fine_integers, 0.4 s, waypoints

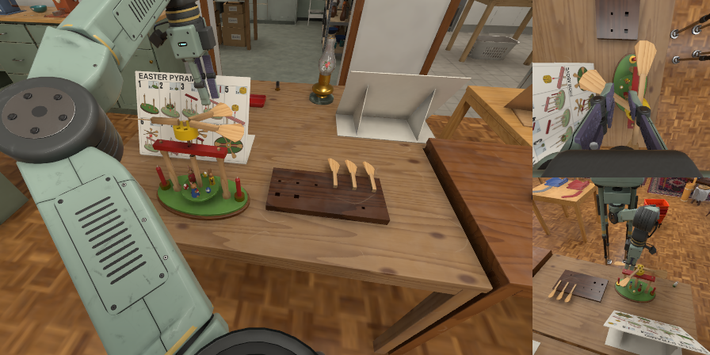R 804 77 334, -2 -11 -99, -97 23 -1, 23. Base. Camera 238 -8 592, 72 -7 -69, -10 -99 0
80363,7657,33393,18964,-23924,1147,2252,0,0,0

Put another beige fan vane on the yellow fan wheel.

80375,3980,32907,9027,-30049,132,3033,5,14,0
